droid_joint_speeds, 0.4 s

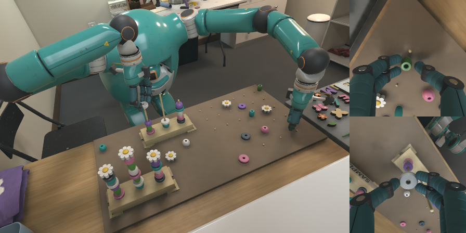R joints 126 78 -62 131 117 -98 -46, 371 -169 181, -1 -1 -100, -65 76 0, 25, tips 0 -22 146, 12 21 147, -12 20 147. L joints 120 58 -87 64 -80 84 -33, 660 243 42, 0 0 -100, 42 -91 0, 21, tips 0 20 146, 12 -18 147, -12 -18 147. Torso joints 309. Base. Camera 909 -345 581, -67 35 -65, 55 83 -12

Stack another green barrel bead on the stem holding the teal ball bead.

[-0.15, 0.01, -0.05, 0.10, -0.16, 0.11, 0.02, 0.92, 0.000, 0.000, 0.000, 0.000, 0.000, 0.000, 0.000, 0.000, 0.000, -0.03, -0.01, 0.00, 0.00, -0.01, -0.03, 0.00, 1.00, 0.000, -0.009, -0.002, 0.000, 0.008, -0.002, 0.000, 0.006, -0.002, 0.000, 0.000, 0.000, 0.000]
